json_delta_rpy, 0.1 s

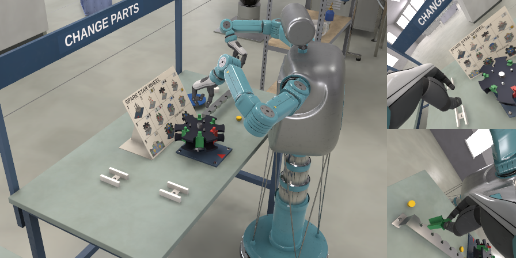R 386 -386 195, 10 24 -97, -94 35 -1, 0, tips 15 38 124, 16 56 125, 6 45 63. L 401 301 346, 0 0 -100, -100 0 0, 14, tips 15 -27 124, 15 -67 125, 7 -44 74. Base. Camera -26 2002 1348, 22 -81 -54, -96 -27 1

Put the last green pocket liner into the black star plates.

{"right": {"position": {"x": 5.8, "y": 9.2, "z": 16.6}, "rotation": {"roll": 0.1, "pitch": 0.0, "yaw": -7.7}}}
